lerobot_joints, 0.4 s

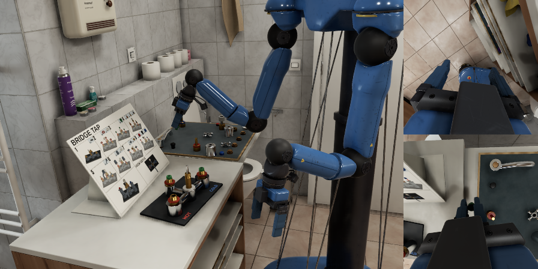R joints 33 11 123 -1 -109 2, 461 -466 1038, 36 -25 -90, -57 -82 0, 18. L joints 0 1 117 0 -106 0, 464 215 922, 20 0 -98, 0 -100 0, 94. Torso joints 726. Base. Camera 1003 980 1564, -39 -85 -36, -90 44 -7
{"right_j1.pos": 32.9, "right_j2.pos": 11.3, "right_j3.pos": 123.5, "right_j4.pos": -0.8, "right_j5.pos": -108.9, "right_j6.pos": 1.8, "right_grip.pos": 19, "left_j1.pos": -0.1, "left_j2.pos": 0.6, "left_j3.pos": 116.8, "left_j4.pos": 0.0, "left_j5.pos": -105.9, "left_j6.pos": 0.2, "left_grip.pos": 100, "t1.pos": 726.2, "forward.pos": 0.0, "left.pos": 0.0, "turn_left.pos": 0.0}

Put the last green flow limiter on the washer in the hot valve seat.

{"right_j1.pos": 20.1, "right_j2.pos": 9.8, "right_j3.pos": 127.7, "right_j4.pos": -1.0, "right_j5.pos": -108.5, "right_j6.pos": 4.6, "right_grip.pos": 10, "left_j1.pos": 0.0, "left_j2.pos": 0.6, "left_j3.pos": 116.8, "left_j4.pos": 0.1, "left_j5.pos": -105.9, "left_j6.pos": 0.2, "left_grip.pos": 100, "t1.pos": 726.2, "forward.pos": 0.0, "left.pos": 0.1, "turn_left.pos": 0.0}
